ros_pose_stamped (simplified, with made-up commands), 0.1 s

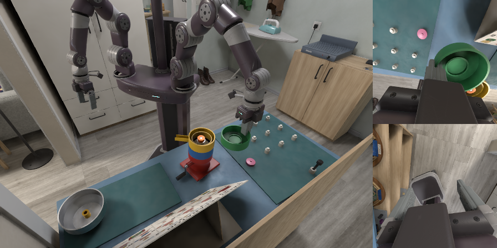R 309 -243 211, 14 -3 -99, -21 -98 0, 94. L 237 540 232, 0 2 -100, 81 -59 -1, 4. Base. Camera 843 552 740, -70 -32 -64, -40 92 -1
right_pose: {position: {x: 0.3092, y: -0.2430, z: 0.2112}, orientation: {x: 0.992, y: -0.104, z: 0.072, w: 0.010}}
right_gripper: {position: 0.0940}
left_pose: {position: {x: 0.2368, y: 0.5400, z: 0.2322}, orientation: {x: -0.891, y: -0.454, z: -0.004, w: 0.008}}
left_gripper: {position: 0.0038}
base: {forward: 0.0000, left: 0.0000, turn_left: 0.000}

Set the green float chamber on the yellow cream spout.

right_pose: {position: {x: 0.3091, y: -0.2429, z: 0.2113}, orientation: {x: 0.992, y: -0.104, z: 0.072, w: 0.009}}
left_pose: {position: {x: 0.2496, y: 0.4835, z: 0.2463}, orientation: {x: -0.915, y: -0.403, z: -0.003, w: 0.002}}
left_gripper: {position: 0.0003}
base: {forward: 0.0000, left: -0.0001, turn_left: -0.001}
